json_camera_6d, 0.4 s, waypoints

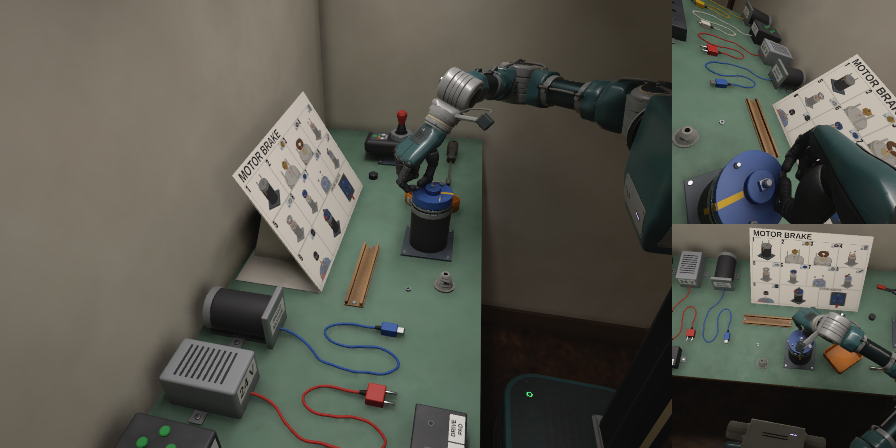R 172 -73 999, 4 81 59, -89 30 -35, 0, tips 15 36 106, 19 57 108, 7 44 68, -9 41 60, -21 40 54. Base. Camera 682, -4 -80 -59
{"arm": {"position": [0.172, -0.073, 0.999], "rotation": [0.457, 0.507, -0.730, -0.888, 0.301, -0.347], "gripper": 0.000, "thumb": [0.015, 0.036, 0.106], "index": [0.019, 0.057, 0.108], "middle": [0.007, 0.044, 0.068], "ring": [-0.009, 0.041, 0.060], "little": [-0.021, 0.040, 0.054]}, "base": [0.000, 0.000, 0.000]}

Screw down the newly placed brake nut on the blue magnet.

{"arm": {"position": [0.171, -0.071, 0.998], "rotation": [0.937, 0.170, -0.307, -0.347, 0.575, -0.741], "gripper": 0.002, "thumb": [0.015, 0.034, 0.106], "index": [0.018, 0.059, 0.108], "middle": [0.007, 0.044, 0.068], "ring": [-0.009, 0.041, 0.061], "little": [-0.021, 0.040, 0.055]}, "base": [0.000, 0.000, 0.000]}
